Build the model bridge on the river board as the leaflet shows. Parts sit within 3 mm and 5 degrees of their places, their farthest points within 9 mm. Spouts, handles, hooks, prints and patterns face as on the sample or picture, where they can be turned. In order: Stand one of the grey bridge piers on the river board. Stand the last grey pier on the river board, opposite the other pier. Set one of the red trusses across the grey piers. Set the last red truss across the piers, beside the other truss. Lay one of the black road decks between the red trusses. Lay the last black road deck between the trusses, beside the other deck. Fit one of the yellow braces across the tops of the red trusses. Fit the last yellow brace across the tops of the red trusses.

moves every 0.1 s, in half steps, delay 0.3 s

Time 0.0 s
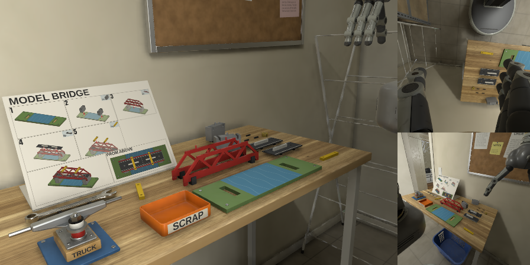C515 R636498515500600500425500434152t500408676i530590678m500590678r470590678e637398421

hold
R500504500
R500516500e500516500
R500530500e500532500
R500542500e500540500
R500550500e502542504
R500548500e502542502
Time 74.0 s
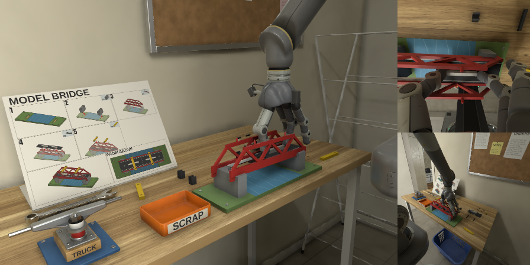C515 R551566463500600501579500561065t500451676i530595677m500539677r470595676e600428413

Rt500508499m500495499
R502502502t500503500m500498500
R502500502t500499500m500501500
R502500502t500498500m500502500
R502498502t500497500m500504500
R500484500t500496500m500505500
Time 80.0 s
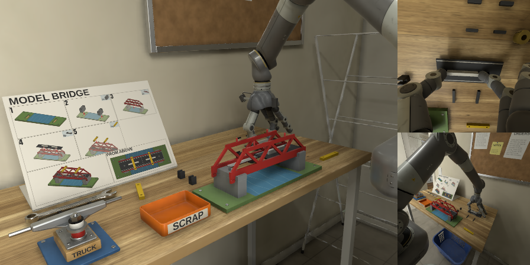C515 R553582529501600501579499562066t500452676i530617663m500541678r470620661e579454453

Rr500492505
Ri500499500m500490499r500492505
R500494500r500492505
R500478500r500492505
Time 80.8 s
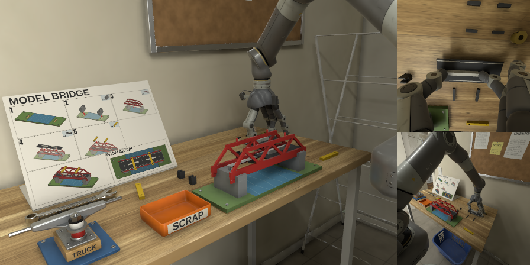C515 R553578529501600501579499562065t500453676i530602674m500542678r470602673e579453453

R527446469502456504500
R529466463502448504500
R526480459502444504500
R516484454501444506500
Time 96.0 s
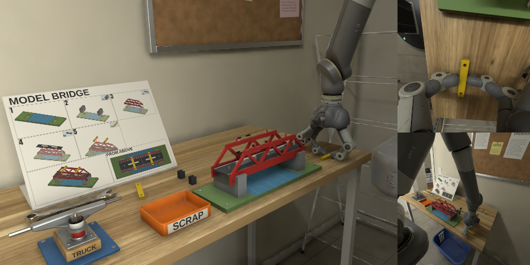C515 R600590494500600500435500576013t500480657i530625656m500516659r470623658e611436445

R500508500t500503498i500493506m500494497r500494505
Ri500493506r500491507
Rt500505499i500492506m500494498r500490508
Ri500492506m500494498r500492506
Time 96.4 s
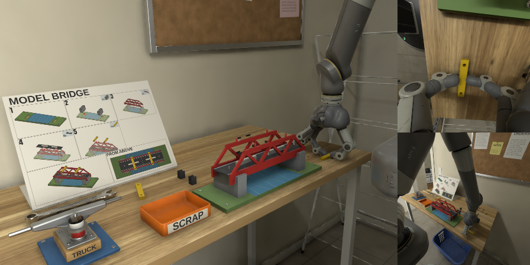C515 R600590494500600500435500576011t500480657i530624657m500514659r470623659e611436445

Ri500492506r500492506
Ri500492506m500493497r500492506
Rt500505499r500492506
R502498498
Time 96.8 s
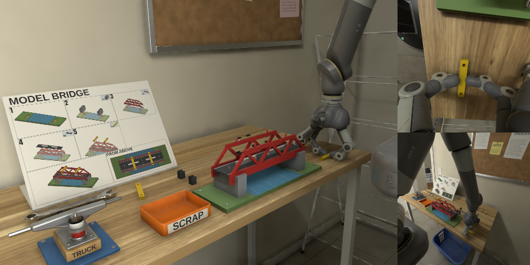C515 R600590495499600501435499576009t500481656i530619661m500513659r470620661e611436444

R502484498i500492506r500492506
R497462494496504496500i500492505r500492506
R487436491498510498500i500492505r500492505
R472422485498522498500i500492505r500493505
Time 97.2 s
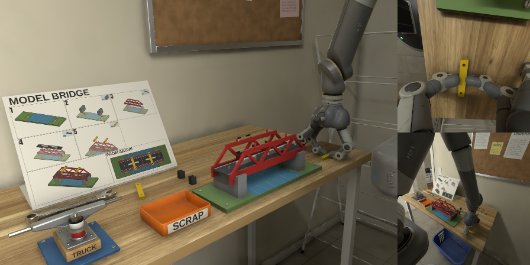C515 R600590495499600501435498576009t500481657i530616664m500513659r470617664e612436444

R457426472498538498500i500492505
R445438467500550500500i500492505r500496502
R438452464500554500500i500493504r500501499
R438464462498554500500
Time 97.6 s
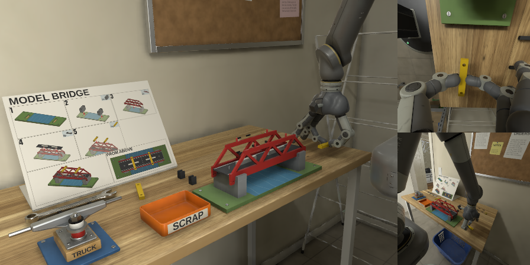C515 R597577493500600500442500582009t500481657i530606670m500513659r470607671e612431433

R436466462498556500500r500499500
R438466462498556502500
R438466462500556502500i500499500r500496502
R438466462500556500500r500495502
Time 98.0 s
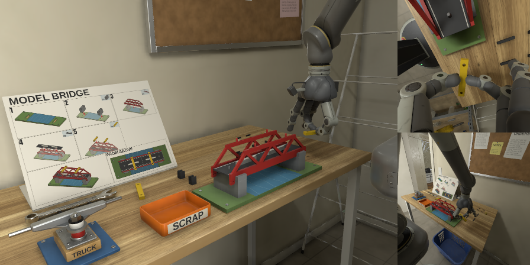C515 R584566485500600500479500598009t500481657i530598675m500513659r470605672e612427420

R438466462498554500500
R438466464498554502500i500498501r500495502
R438466464500556502500r500495502
R440472463500554500500
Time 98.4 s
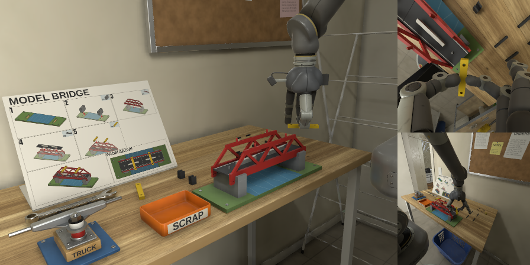C515 R570558476500600500522500598009t500481657i530596676m500513659r470601673e612425413

R444482465500548500500
R455498474500538500500
R470514483498526502500
R485526491498514502500
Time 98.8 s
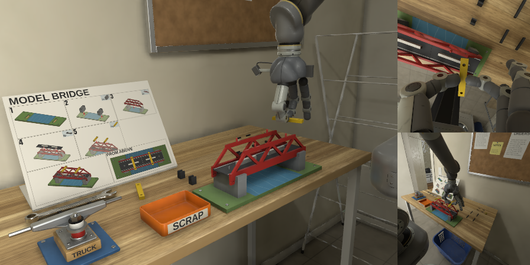C515 R557551467500600501560500580009t500481657i530595677m500513659r470595676e613425409

R496528496
R500520500
R500508500
hold
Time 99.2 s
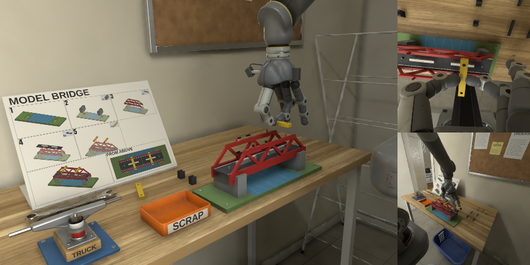C515 R550553463500600500575500566009t500481657i530595677m500513659r470594676e610425410

hold
R500508500496504502500
R502514500493506507500
R502514500494504505500
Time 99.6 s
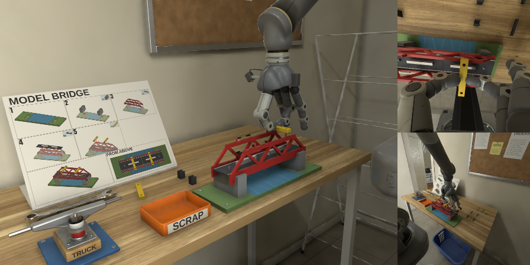C515 R550556463499600500575500566009t500481657i530595677m500513659r470594676e608426411

R502512500
R500508500
hold
R500500500
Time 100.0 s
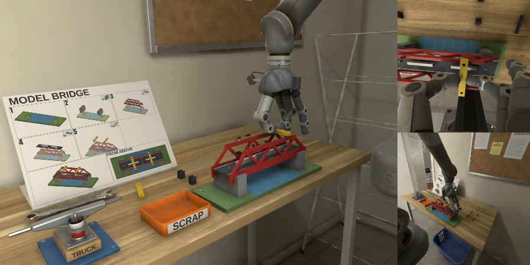C515 R550558463497600496577505563009t500481657i530595677m500513659r470594676e608426413

hold
Rt500506497i500501499m500491496r500501500
R500504500t500508495m500487493
R500510500498502500500t500509495m500486493
R500512500
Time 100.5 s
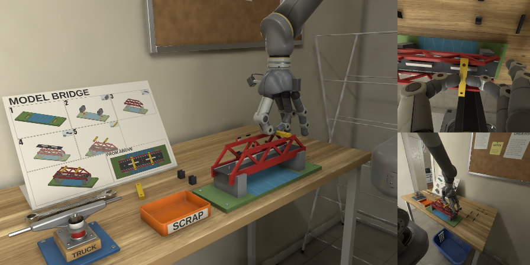C515 R550559463497600497577505563009t500482657i530595677m500513659r470594676e607426413

R500514500500502502500r500499500
Ri500499500m500486493
Rt500508497m500486494
R502508498
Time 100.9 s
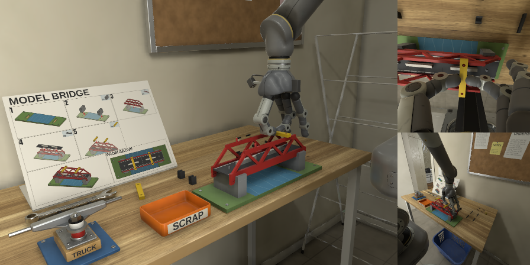C515 R550560463496600496578505563008t500482656i530595676m500513659r470596676e606426414

R502504498
hold
R500506500
hold
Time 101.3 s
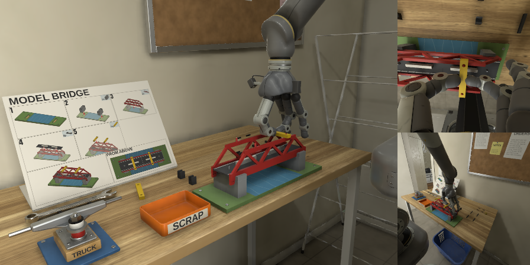C515 R550560463495600496578506562007t500482656i530594676m500513658r470594676e607426414

hold
R500504500t500504498m500492497
R500502500t500500499m500499500
Rt500498500m500501500
Rt500497500m500502500
R500502500t500496500m500504500
R500498500t500493501i500509496m500508500r500509496
R500484500t500493501i500516492m500509501r500519490
R494468499t500497501i500521488m500506501r500520489
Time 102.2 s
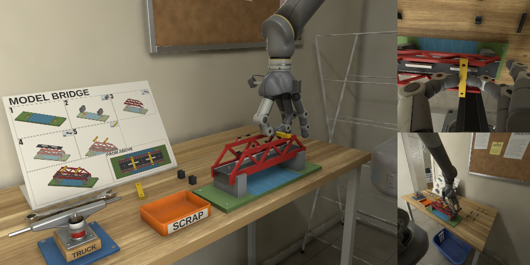C515 R550560463496600496578506562011t500480656i530594676m500515659r470594676e607426414

R475464494500502500500t500499501i500519487r500517489
R453468488500506498500i500514490r500512491
R426480485500508498500i500510492r500509493
R408492479500510498500r500506494
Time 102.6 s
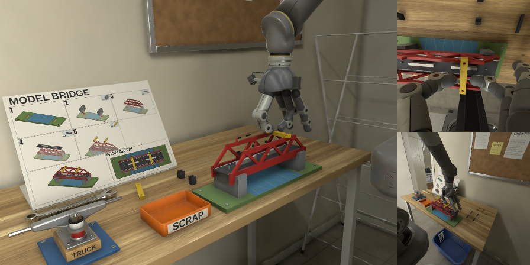C515 R549556463495600496578506562026t500474657i530608669m500523659r470610668e608426412

R399500477500510498500
R397504478502510500500r500504496
R399506477502510500500i500501499r500505496
R399504475502510502500
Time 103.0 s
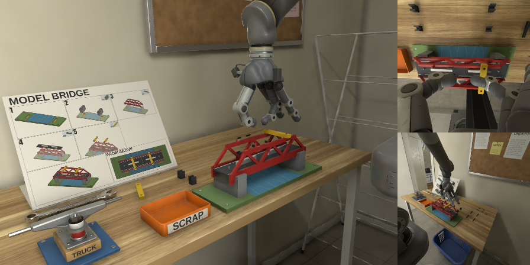C515 R534552459497600497582505557026t500474658i530623658m500523660r470622660e603427414

R399504477502510502500
R399504477500510500500
R397506478500510500500
R397506478502510500500
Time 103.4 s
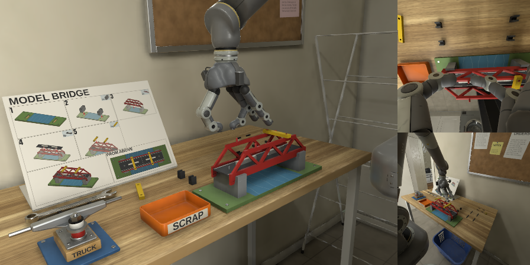C515 R512553454498600498586503551026t500474658i530624657m500523660r470623658e589432418

R399504477502510500500
R399506477502510502500
R401516477502510502500e432552504
R408526479500510502500
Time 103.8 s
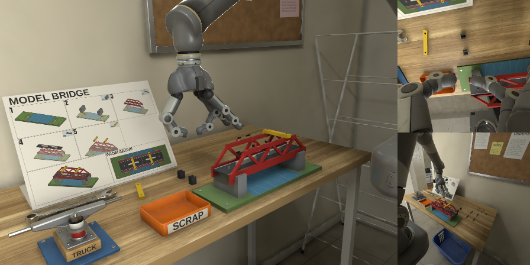C515 R489554449499600499590501544026t500474658i530625657m500523660r470625657e573440420

R422550483500508502500
R439574488500506500500
R461586494
R480586496
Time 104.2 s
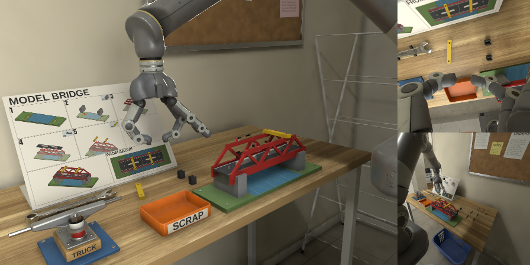C515 R468557443500600500593500536026t500474658i530625657m500523660r470625657e557453421

R494568501502500504500
R500544500
R502520500500500502500
hold
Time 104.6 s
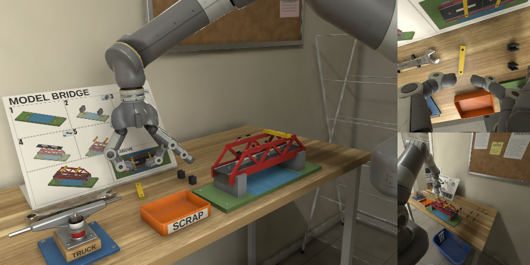C515 R458574441501600499594499533026t500474658i530625657m500523660r470625657e546466421

hold
R500500500
R500504500
R502518500
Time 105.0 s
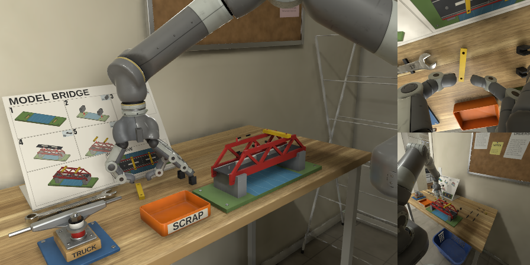C515 R458581441500600500594500533026t500474658i530625657m500523660r470625657e544468421

R502530500
R500536500
R500534500
R500528500
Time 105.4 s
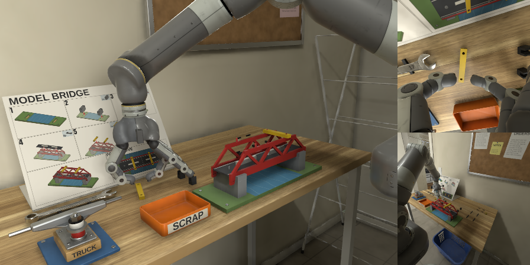C515 R458582441500600500594500533026t500474658i530625657m500523660r470625657e544469421

R500520502
hold
R500508502
Rm500501501
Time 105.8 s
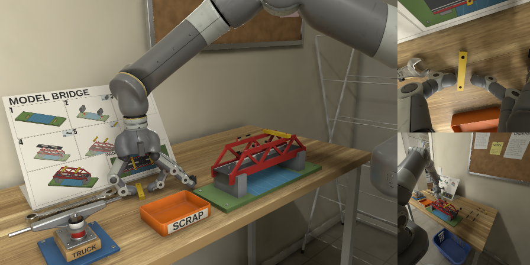C515 R458590441500600500594500533026t500474658i530625657m500523660r470625657e542472422

hold
Rt500503501m500497501
Rt500504501
Rm500496501
Rt500504501m500496501
Rm500496501
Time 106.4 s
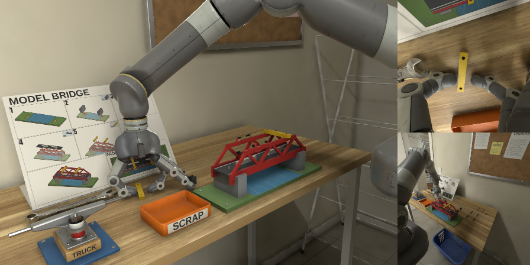C515 R458590441499600500594501533024t500475657i530625657m500523659r470625657e542472422

Rt500503501m500496501
Rm500496501
Rt500503500m500496500
Rt500503500m500496500
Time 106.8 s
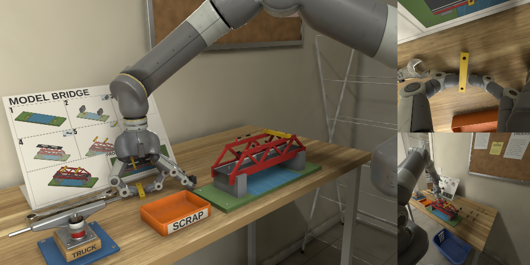C515 R457590441499600500594501533016t500479658i530625657m500518659r470625657e542472422

Rt500499500m500500501
Rt500500499i500498502m500498499r500498501
Rt500502499i500494505m500495498r500495505
R502508500t500504498i500493506m500493497r500493506
Ri500492506r500492506
Rt500505499i500492506m500494498r500492506
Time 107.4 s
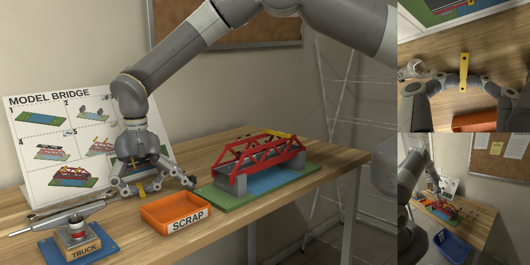C515 R457590441499600500594501533011t500481657i530624657m500515659r470624657e542472422

Rr500492506
Ri500492506m500494498r500492506
R500506500m500493497
R500492500
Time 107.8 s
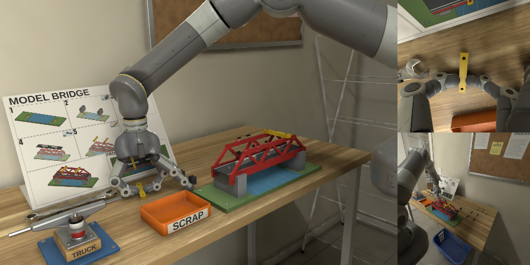C515 R458590441500600500594500533009t500481657i530620661m500513658r470620661e542473422

R500476500t500505498i500492506m500492497r500492506
R504450500498492504500i500492505r500492505
R512430501498484502500t500506498i500492505r500492505e531456507
R522432502500472500500i500492505r500492505e535456511
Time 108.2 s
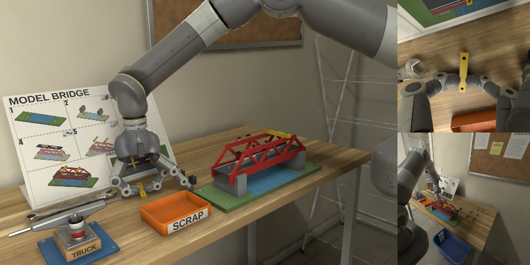C515 R458589441501600501594499533009t500481657i530616664m500513659r470616664e542473421

R528450503500460500500i500492505r500492505
R532466501498450500500i500492505m500492496r500492505
R536476503498446500500i500492504r500492504
R538482502500446500500
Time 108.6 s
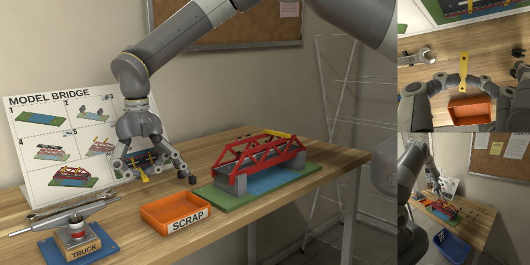C515 R460577441499600500589501545008t500482658i530606670m500513660r470606670e548464423

R536484503500446500500
R536484501500446498500i500498501r500497501
R536484503500446498500
R536484503498444500500
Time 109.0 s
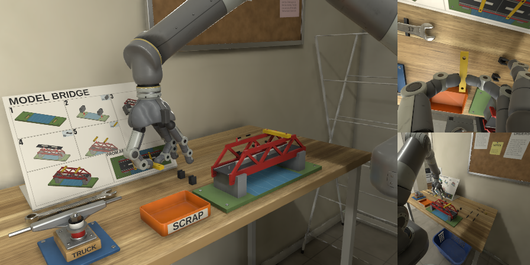C515 R468571442499600500565501576008t500482658i530597675m500513660r470597675e555456425

R536484503498446500500
R538484502498446498500
R538484502500446498500
R536486503500446498500
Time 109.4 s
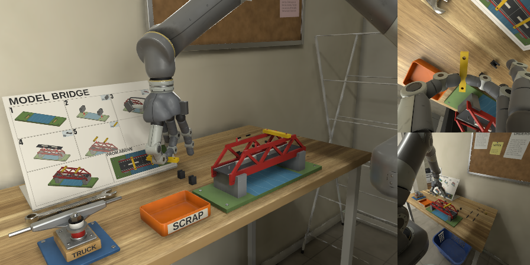C515 R476567442499600499527501596008t500482658i530595676m500513660r470594676e562451428

R536484503498446500500
R536484503498446500500e536484515
R538484502500444498500e533484513
R538484502500444498500
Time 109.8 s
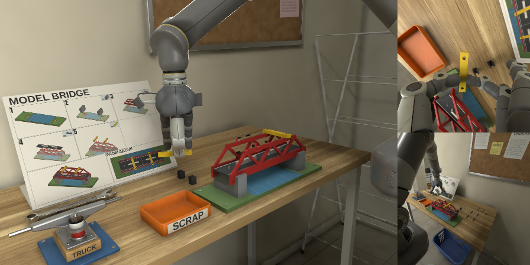C515 R484564443500600498485501599008t500482658i530595676m500513660r470594676e569446430

R536484501498446498500
R536484503498446498500
R536484503500446498500
R536484501500446498500
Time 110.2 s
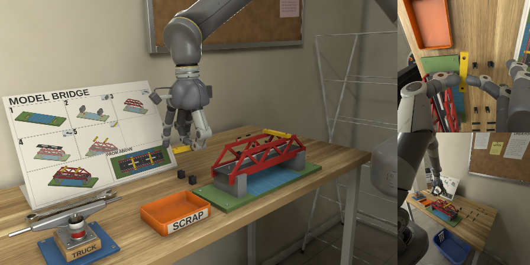C515 R493560443501600498445502584008t500482658i530595676m500513660r470594676e577442432

R536484503500446498500
R538486502500446498500
R538484502498444498500
R536484503498444498500
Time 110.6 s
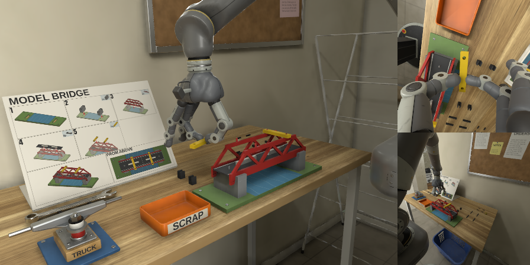C515 R501557444502600498416503554008t500482658i530595676m500513660r470594676e584438432

R536484503500446498500
R536484501500446500500
R536484501500446500500
R538486502500446498500
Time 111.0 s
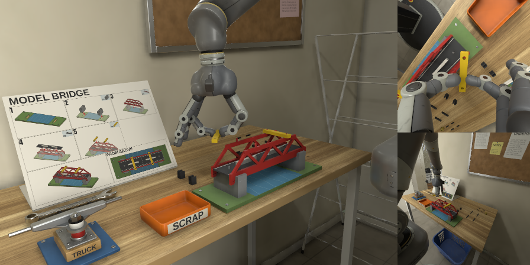C515 R509553444503600499401503514008t500482658i530595676m500513660r470594676e591435431

R536488503500446498500e531488489
R532494501500450498500e527492491
R530502501500456498500
R522516502500468498500
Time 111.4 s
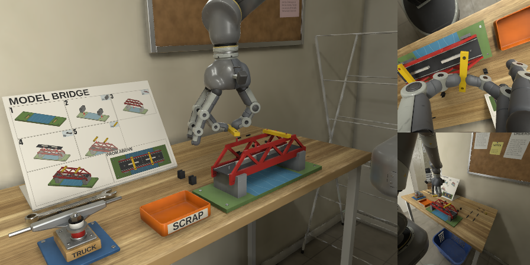C515 R517550445503600501404503472008t500482658i530595676m500513660r470594676e599431428

R512528501500482498500
R506532501500492498500
R500526500
R500514498
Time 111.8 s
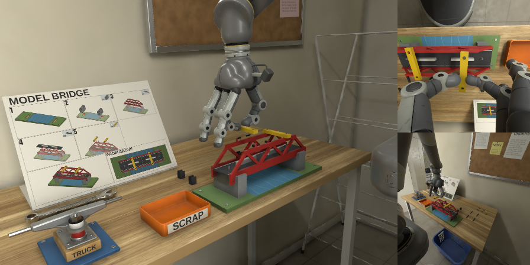C515 R524550445504600502419504442008t500482658i530595676m500513660r470594676e604430426

hold
R500500500500500502500
hold
hold
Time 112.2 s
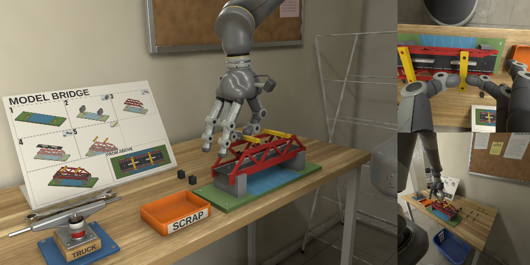C515 R524556445505600502421505439008t500482658i530595676m500513660r470594676e602431429

R502504502
R502510502502498500500
R502512502
R500510500
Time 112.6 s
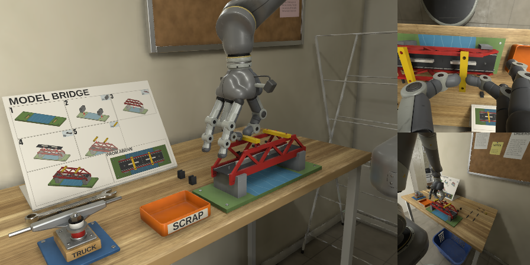C515 R524556445504600502421504439008t500482658i530595676m500513660r470594676e602431429

R500506500
hold
hold
R500506500t500506497m500490495r500501500
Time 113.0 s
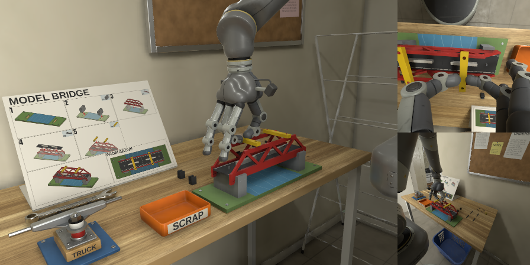C515 R524558445504600503421505438008t500482658i530595676m500513660r470594676e601432430

R500510500t500509495i500501499m500486492
R500512500
R502512500502500500500t500510495i500499500m500485492
Ri500499500r500499500
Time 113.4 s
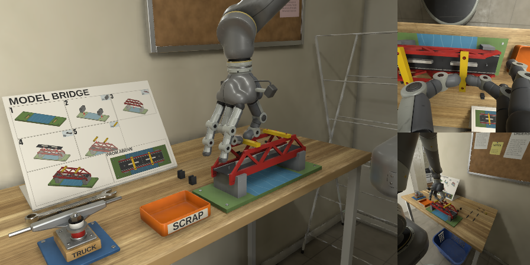C515 R524559445504600503421505439008t500482658i530595676m500513660r470595676e601432430

hold
R500506500
R500504500
hold
